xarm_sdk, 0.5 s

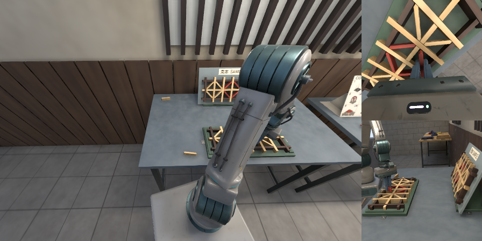R 251 -376 62, 0 0 -100, -87 -49 0, 9. Base. Camera 0 127 622, 66 -19 -73, -28 -96 0
arm.set_servo_cartesian([250.7, -376.3, 62.2, -179.9, 0.0, -60.4])
arm.set_gripper_position(69)
base.move(0.0, 0.0, 0.0)

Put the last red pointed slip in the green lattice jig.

arm.set_servo_cartesian([250.9, -376.5, 49.7, -179.9, 0.0, -60.5])
arm.set_gripper_position(0)
